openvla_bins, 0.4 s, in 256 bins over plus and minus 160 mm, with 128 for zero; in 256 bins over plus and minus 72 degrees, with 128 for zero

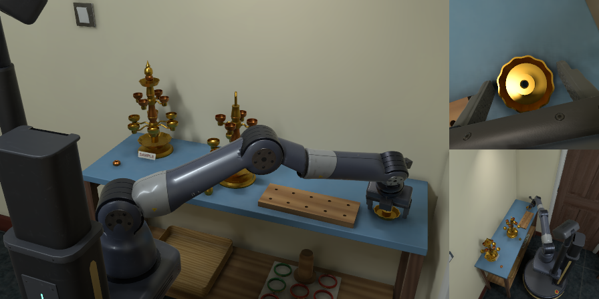R 468 172 1303, 24 56 79, 88 21 -42, 86. Base. Camera 774, -1 -89 -46

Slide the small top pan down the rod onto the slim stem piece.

128 128 129 128 128 128 109 128 128 128
